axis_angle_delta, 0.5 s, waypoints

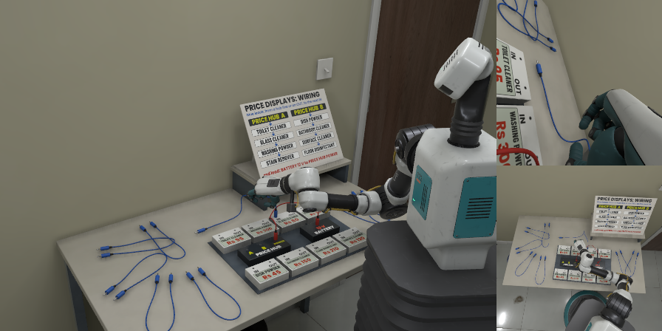R 413 -441 102, 15 -50 -86, 93 -23 29, 10, tips 18 29 107, 17 65 108, 7 44 75, -10 40 66, -21 39 60. Base. Camera 565 958 899, -7 -90 -42, -100 7 2

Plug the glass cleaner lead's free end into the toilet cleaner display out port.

position: 6.9 0.1 1.7; rotation: 0.84 -0.30 -0.45 33.8; gripper: 1.0; thumb: 0.0 0.0 0.0; index: 0.0 0.0 0.0; middle: 0.0 0.0 0.0; ring: 0.0 0.0 0.0; little: 0.0 0.0 0.0
base: 0.0 0.0 0.0
